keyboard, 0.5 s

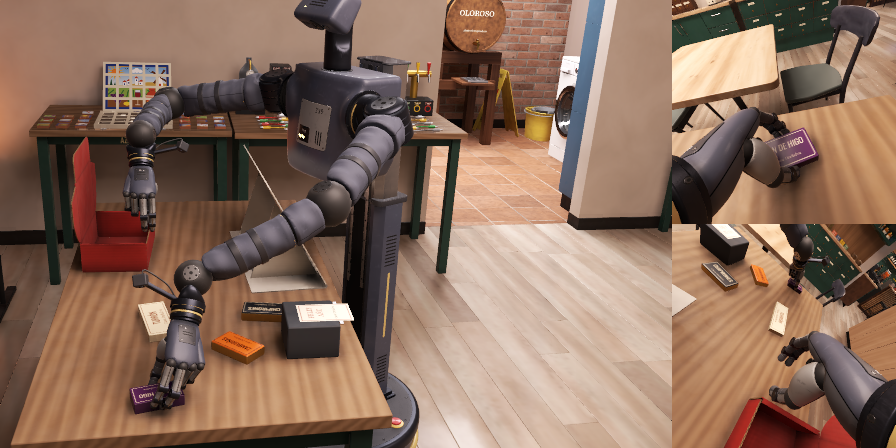R -429 644 1687, 0 100 0, 19 0 -98, 41, tips 15 19 124, 24 74 125, 6 75 125, -10 40 66, -21 39 60. L -290 770 1145, -39 91 -17, -40 0 92, 50, tips 15 -13 124, 24 -78 126, 6 -78 125, -10 -41 57, -21 -40 52. Base. Camera 790, 2 35 94, 100 -5 0

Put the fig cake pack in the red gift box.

L> d9 r71 w11 x14 ring 0 -2 -1 little 0 -1 -1
